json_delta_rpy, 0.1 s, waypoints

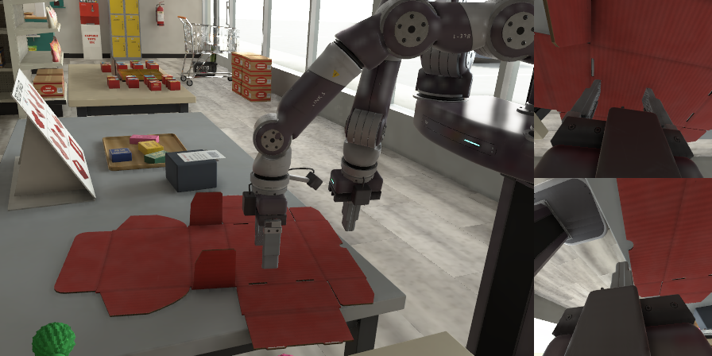R 358 -2 43, -4 -21 -98, 100 -7 -3, 0. L 556 72 36, 1 0 -100, -7 -100 0, 76. Base. Camera 762 841 472, -24 -91 -34, -97 24 4

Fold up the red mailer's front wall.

{"right": {"position": {"x": 0.5, "y": 0.0, "z": -0.4}}, "left": {"position": {"x": -0.2, "y": 0.3, "z": 0.1}, "rotation": {"roll": 0.0, "pitch": -0.3, "yaw": 0.2}}, "base": {"forward": 0.0, "left": 0.2, "turn_left": 0.0}}
